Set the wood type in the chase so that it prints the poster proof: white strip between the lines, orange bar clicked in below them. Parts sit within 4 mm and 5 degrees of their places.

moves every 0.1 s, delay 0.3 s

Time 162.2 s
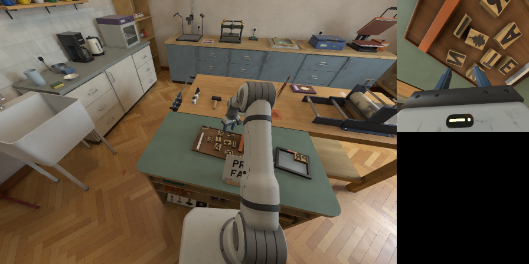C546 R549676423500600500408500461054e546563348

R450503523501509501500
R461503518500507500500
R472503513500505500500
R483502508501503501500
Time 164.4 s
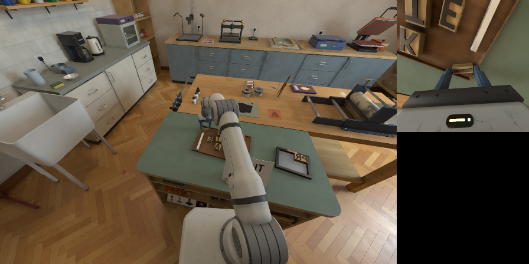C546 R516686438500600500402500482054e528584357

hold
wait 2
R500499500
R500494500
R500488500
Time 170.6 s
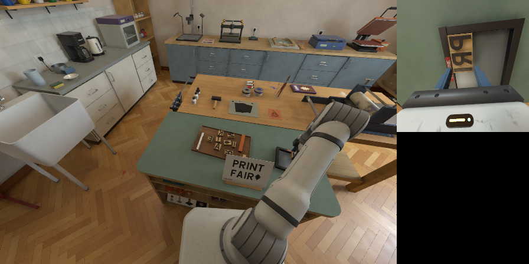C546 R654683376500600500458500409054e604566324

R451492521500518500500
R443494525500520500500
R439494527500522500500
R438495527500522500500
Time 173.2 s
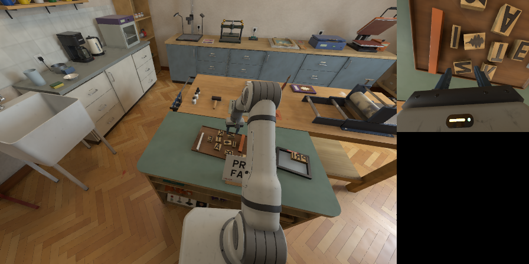C546 R562679417500600500400500502054e553561346

R500510500
R500510500
R500507500
R500504500
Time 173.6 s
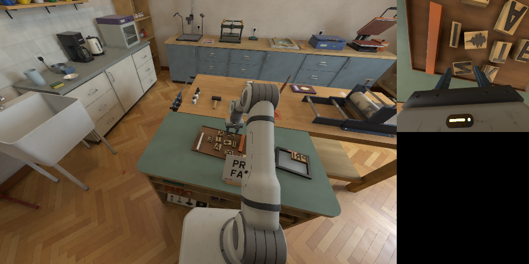C546 R562683418500600500400500500054e553564348

R500502499
hold
R500500500
hold
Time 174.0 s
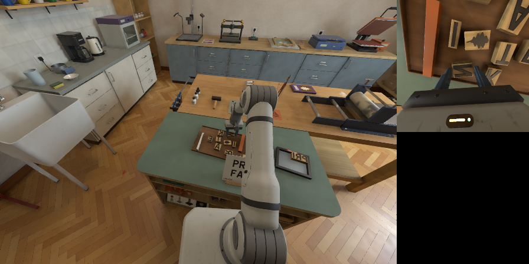C546 R562685418500600500400500500054e553565349

R500499500500500500487
hold
hold
hold
hold
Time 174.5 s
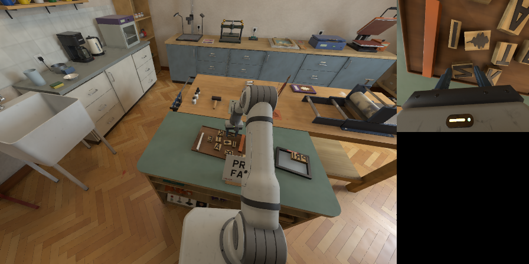C546 R562685418500600500400500500050e553565349

R500495500
R500489500
R500482500
R502479499500499500500
R508481496500497500500
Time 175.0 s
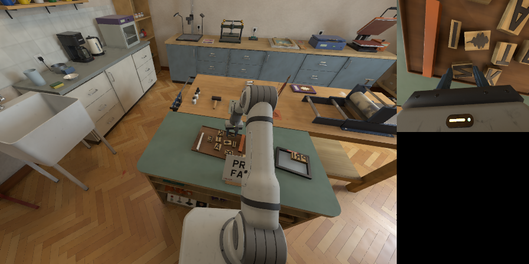C547 R562683418500600500400500500049e553564348

R517486491500493500500
R530490486500489500500
R541493481500485500500
R550495477500481500500
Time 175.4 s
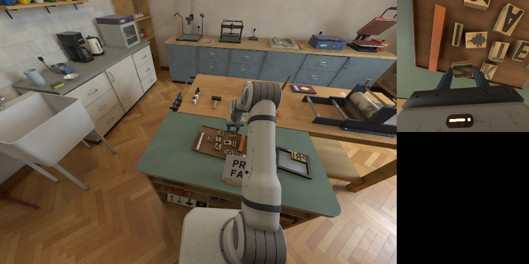C547 R565676416500600500400500495049e554559345

R555496475500479500500
R558497474500478500500
R558498473499478499500
R557500473499478499500
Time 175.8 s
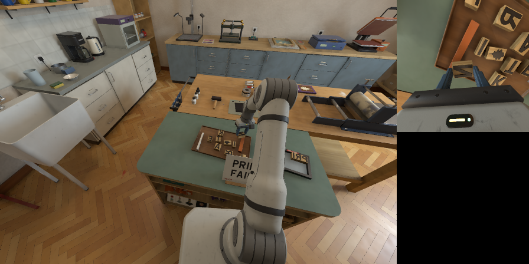C546 R582674408500600500404500473049e565555339

R557501473500478499500
R557502473500478500500
R558502473500478500500
R557504473500478499500
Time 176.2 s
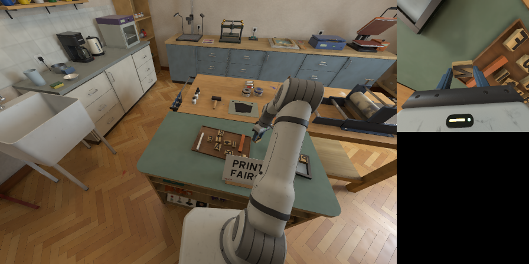C547 R609674396500600500419500441049e578554333

R556505474500479499500
R550505477500481499500
R542506481500484500500
R530506486500488500500
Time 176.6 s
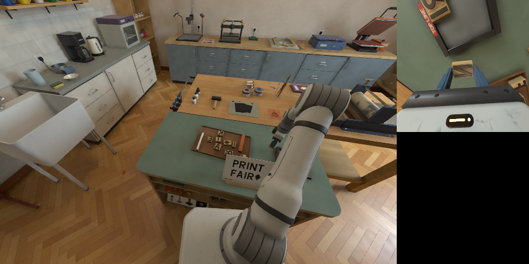C546 R633675385500600500442500419049e591557328

R520504490500492499500
R511502495500496499500
R505501497499498500500
R502501499
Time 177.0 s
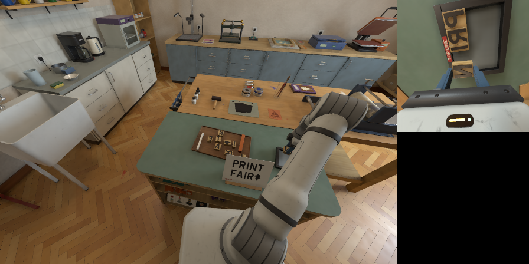C546 R646678379499600500457500410049e598561325

R501500500500500500500
hold
hold
hold
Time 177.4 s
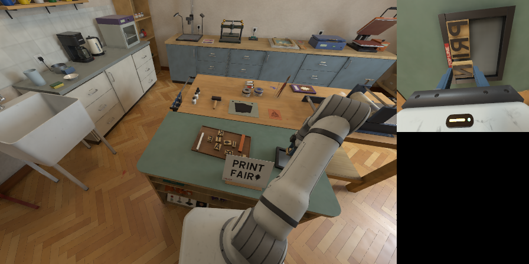C547 R648678378500600499460499409049e600562325

R499505500
R499511500
R500514500
R501514500
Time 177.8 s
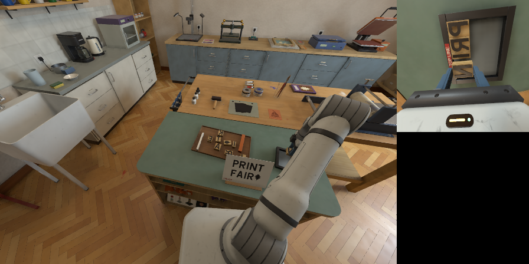C546 R648679378500600500459500409049e600562325

R502511500
R502509501
R502505501
R501503500
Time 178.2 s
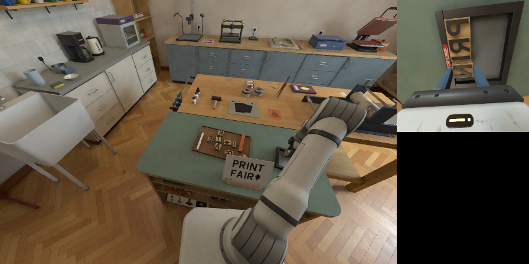C546 R649684378500600500459500409049e601565326

R501500500
hold
hold
R500500501500500499514
R500500501500500499505
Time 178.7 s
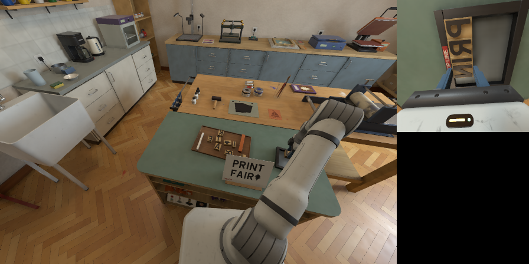C546 R649686378500600500459499409049e602567327

hold
hold
R500500499
hold
hold
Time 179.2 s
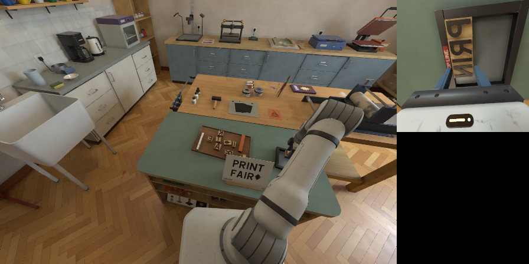C547 R649686378500600500459500409063e601567327

hold
R500496500
R500490500
R495485501
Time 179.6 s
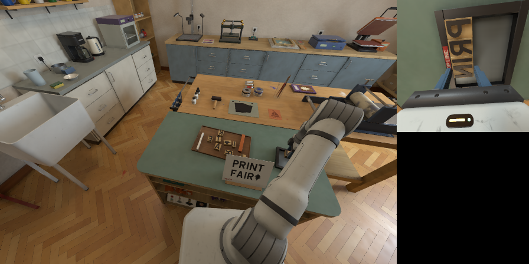C546 R649686378500600500459500409054e602567327

R486485504500499500500
R473488508
R459491512500498500500
R447493515500497500500
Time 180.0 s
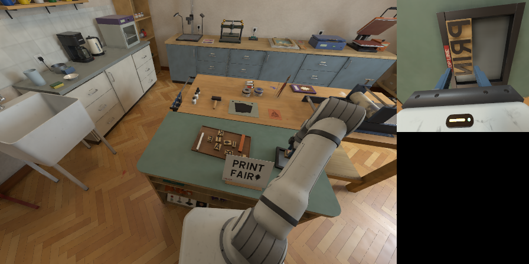C546 R648682379500600500459500409054e599563326

R439493517500496501500
R435494518500496501500
R434495518500497500500
R434496519500497500500
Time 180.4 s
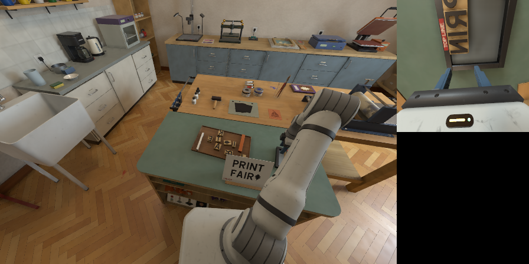C546 R626678385500600500463500407054e588556329

R434497519500496501500
R434498518500496501500
R434499518500497501500
R434499519500497501500
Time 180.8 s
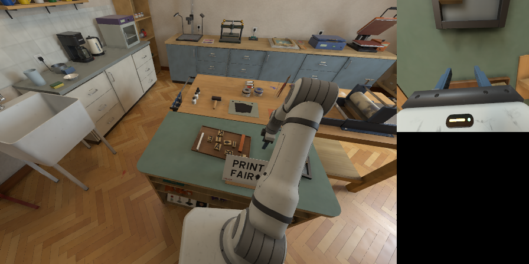C546 R602676392501600500467500405054e573551333

R434500519500497500500
R434501519501496500500
R434502518501496501500
R439503517500497501500
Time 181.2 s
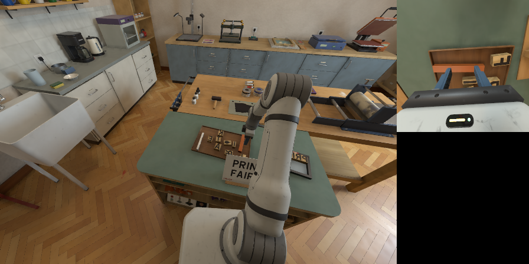C546 R574676400500600500472500404054e557550338

R446504515500498501500
R458504512500498501500
R470503508500498500500
R482503505
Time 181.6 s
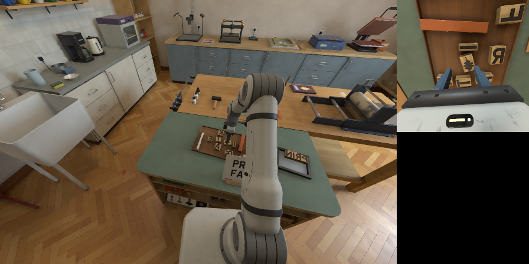C547 R545677407500600500477500403054e544553341

R491502503
R497501501
R499500500
hold
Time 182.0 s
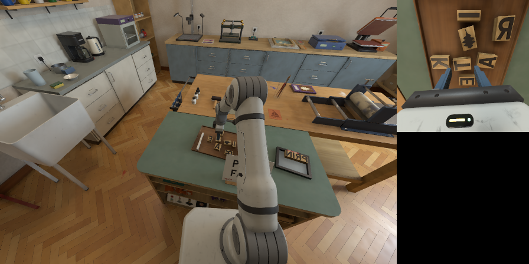C546 R536679410501600500479500402054e539556343

hold
hold
hold
hold
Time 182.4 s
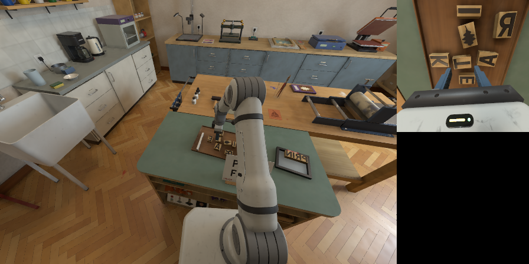C546 R536679410500600500479500402054e538556343

R503503488497500501500
R505506479494500502500
R504509483
R501510493
R500509498
R500506500
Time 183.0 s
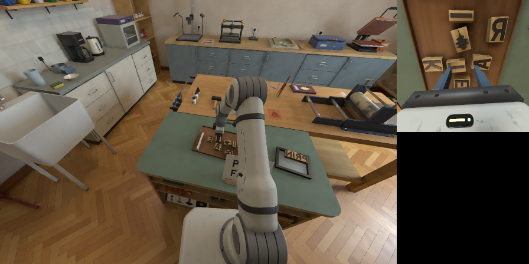C546 R537681404499600495479495402054e540556343

R498502500
R495501501
R494500501
R495500501
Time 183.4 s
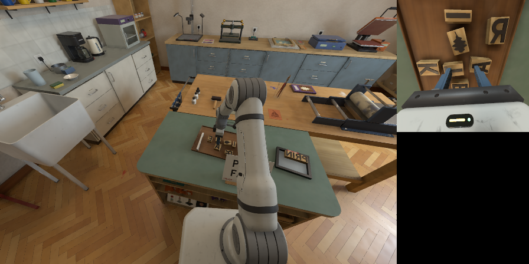C546 R537684404499600495479494402054e539557344

R495500501
R495500501
R496499501
R499497500
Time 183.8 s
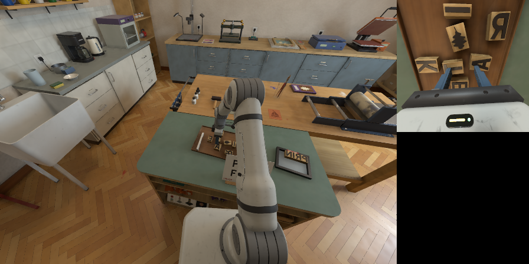C546 R534684405499600495479494402054e538557344

R500493500
R500491502
R499493512503500499500
R498496520505499499500
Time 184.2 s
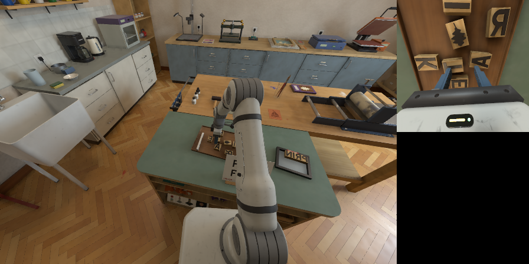C547 R534682405499600495479494402054e538557344

R499498516504499499500
R500498506
hold
hold
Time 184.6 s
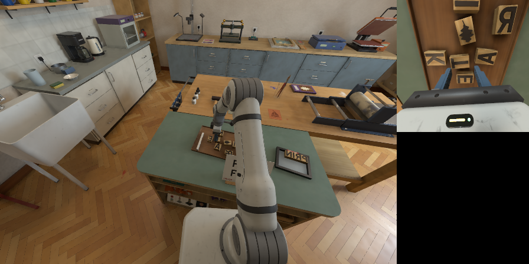C547 R533680411500600499480499402054e537557344

hold
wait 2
R505501488497500501500
R509502477494500501500
R508505481
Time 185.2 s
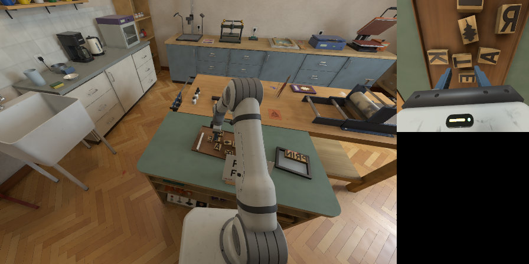C546 R533680411500600500480500402054e537557344

R503508493
R500509500
R500506501
R498502500
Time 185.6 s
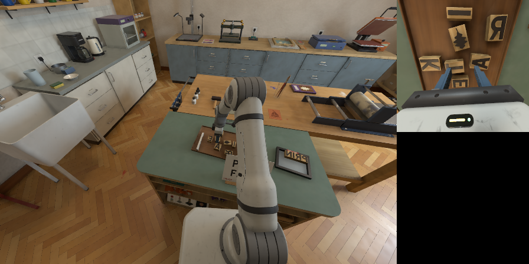C546 R536682404499600495480494402054e539556344

R495500500
R493501501
R494500501
R496499501
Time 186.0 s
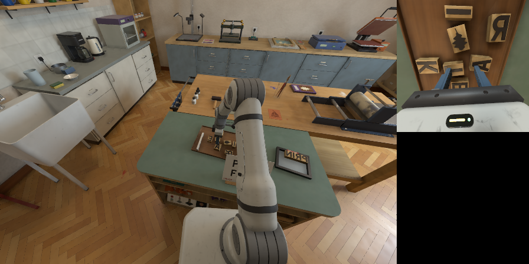C546 R535684405499600495480495402054e538557344

R498498501
R500494500
R500491502
R499492511503500500500
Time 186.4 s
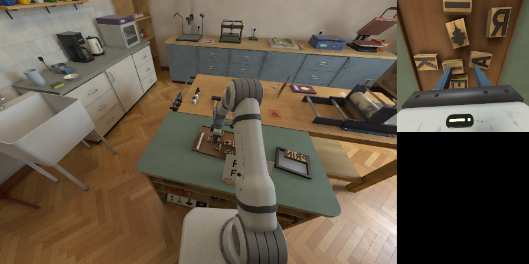C547 R533683405499600494480494402054e537558344

R498495520506500499500
R499498516
hold
hold
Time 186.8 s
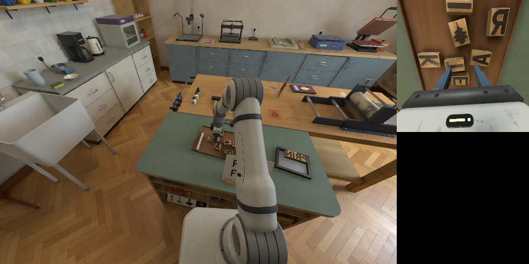C546 R533680409500600499480499402054e537557344

R500499500
hold
hold
hold
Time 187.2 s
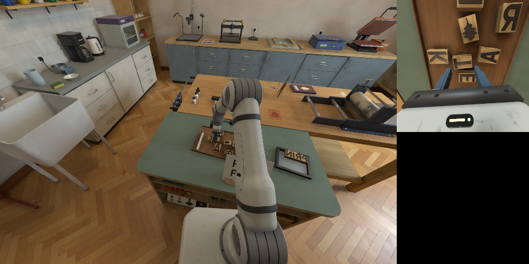C546 R533680411500600500480500402054e537557344

R504500487497499501500
R507501477494499501500
R506505481
R502509493
R500509499
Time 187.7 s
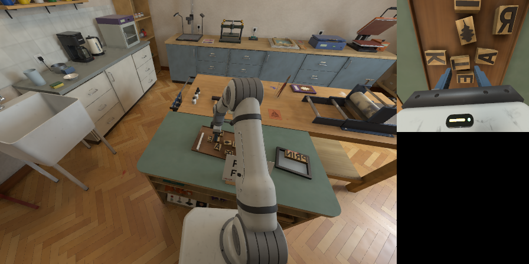C546 R534681406499600495480495402054e538556344

R500505501
R498502500
R496500501
R496499501
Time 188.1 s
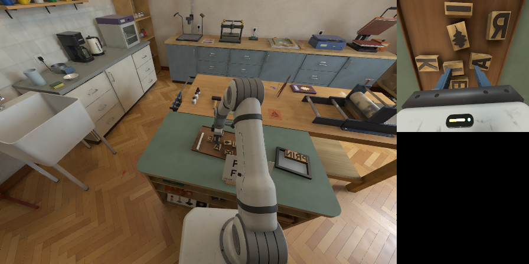C546 R534684405499600495480494402054e538557344

R499497500
R500494500
R500491502
R499492512503500500500
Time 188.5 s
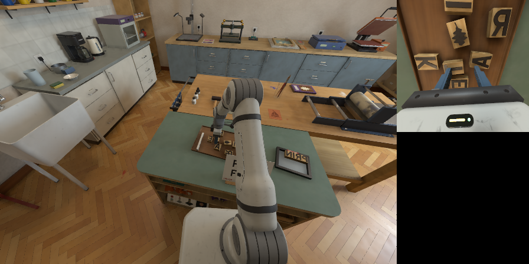C547 R533683405499600495480495402054e537557344

R498495520506500499500
R498498515
R499499506
hold
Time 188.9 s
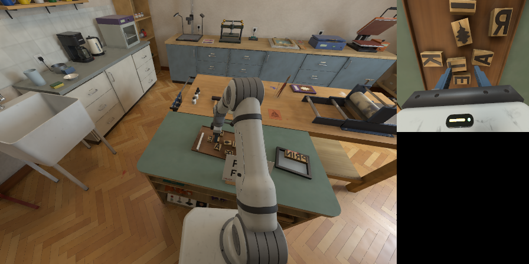C546 R533680409500600499480499402054e537557344

hold
hold
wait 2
R503500488497500501500
R505502477494500501500
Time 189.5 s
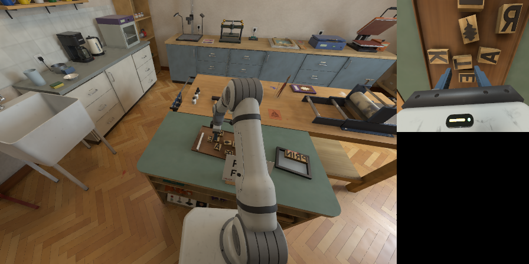C546 R533680411500600500480500402054e537557344

R505505482
R502509493
R500508499
R500505500
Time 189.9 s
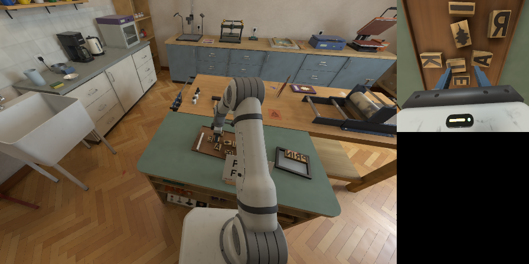C546 R534681405499600495480495402054e538556344

R498502500
R496501501
R496499501
R498497500
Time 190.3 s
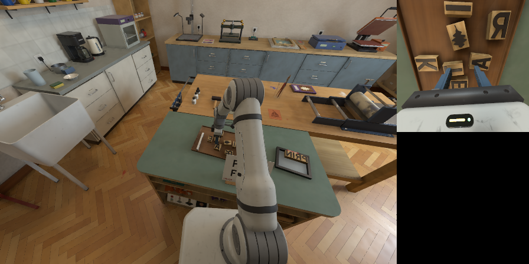C546 R534684405499600495480495402054e538558345

R500494500
R500491502
R499493512503500500500
R498495520506499499500
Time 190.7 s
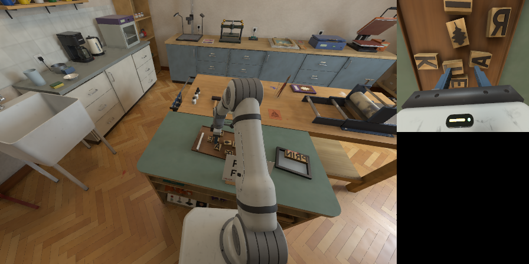C546 R533682405499600495480495402054e537557344

R498498516
hold
hold
hold
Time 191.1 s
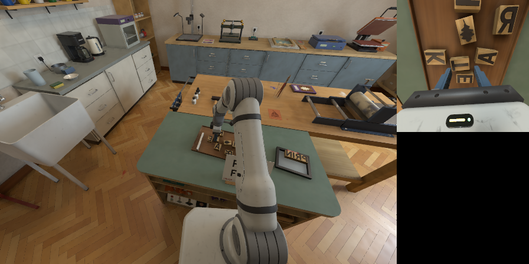C547 R533680411500600500481500402054e537557344

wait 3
R501504500
R501509500
R501511500
R500510500
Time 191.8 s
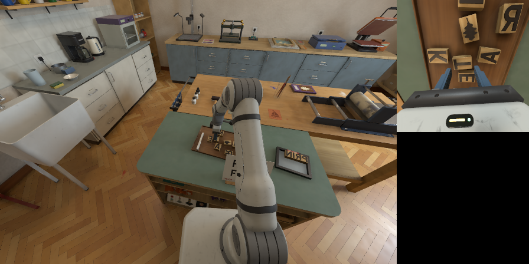C546 R532680411500600500481500402054e537558345

R500507499
R500505499
hold
hold
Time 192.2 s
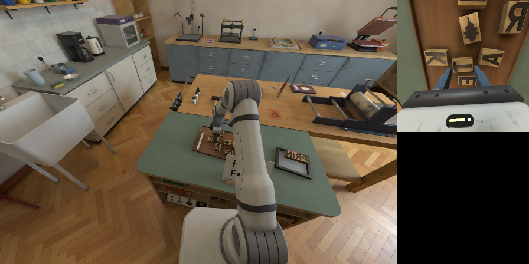C546 R533685411500600500481500402054e537560346

hold
R500500500500500500487
hold
hold
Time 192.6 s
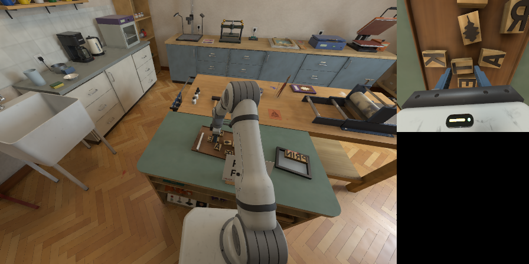C546 R533686411500600500481500402054e537560346

hold
R500497500
R500492500
R500485500
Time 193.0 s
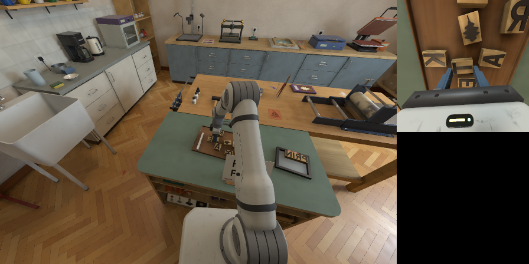C546 R533686411500600500481500402049e537561346

R500480500
R505479499
R513483496500501500500
R525489493500502500500
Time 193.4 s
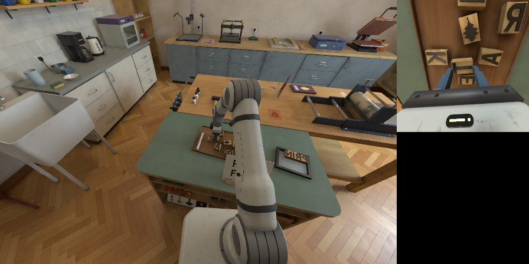C546 R533679411500600500481500402049e537557344

R538493490500503500500
R549495486500503500500
R557495484500503500500
R560496483500504500500
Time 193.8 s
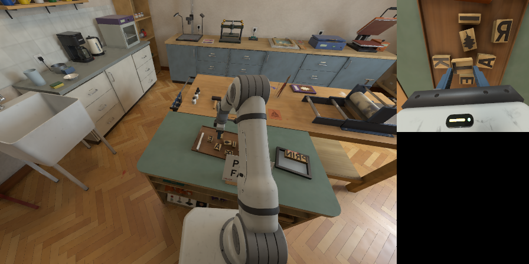C547 R545675408500600500478500402049e542553341

R561497483500504500500
R562499483500504499500
R562500483499504499500
R561500483499504499500
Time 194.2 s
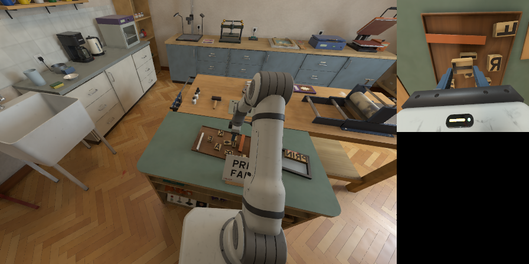C546 R570674401499600500473500404049e556549337

R561500484500504500500
R561501483500504500500
R561503483500504499500
R561504483500503499500
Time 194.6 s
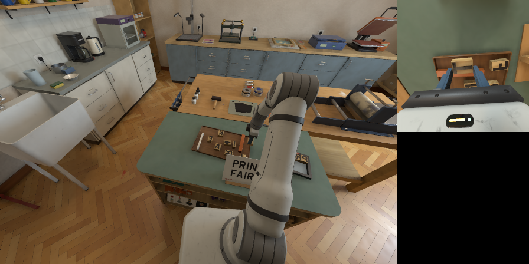C546 R596674394499600500468500405049e570550333

R561504483500503499500
R557505484500504500500
R550505487500504500500
R539505490
